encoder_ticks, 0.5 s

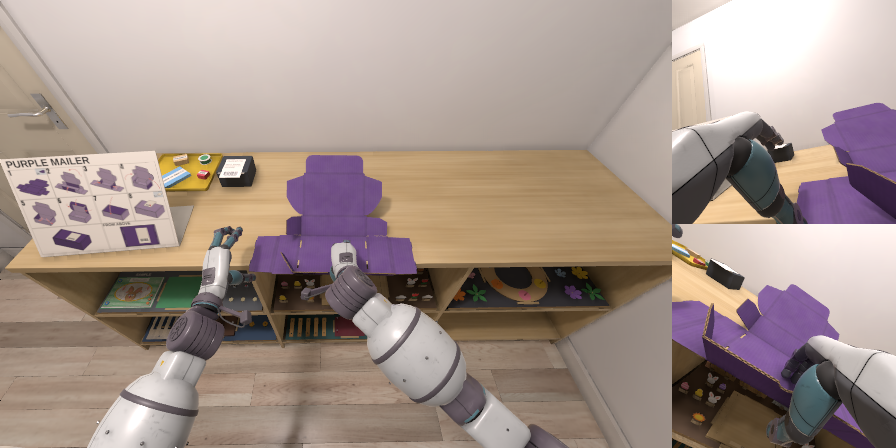R joints 20 20 -44 116 -19 -73 52, 566 -13 11, 26 -1 -97, 97 -3 26, 73, tips 21 12 153, 30 104 154, 6 105 155. L joints -9 22 -4 120 -35 -20 75, 571 266 80, 75 -18 -63, -66 -29 -70, 119, tips 22 12 152, 30 -128 154, 6 -128 155. Torso joints 551. Base. Head 0 48. Camera 125 0 709, 67 0 -74, 0 -100 0
2271,2278,1550,3369,1837,1212,2635,73,21,12,153,30,104,154,6,105,155,1943,2304,2000,3413,1647,1821,2897,119,22,12,152,30,-128,154,6,-128,155,551,0,0,2048,2051,2598

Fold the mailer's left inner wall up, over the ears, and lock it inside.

2282,2275,1558,3342,1891,1207,2622,74,22,11,153,30,104,154,6,107,158,1968,2242,2020,3320,1610,1905,2893,119,22,12,153,30,-128,154,6,-128,154,549,0,0,2048,2050,2597
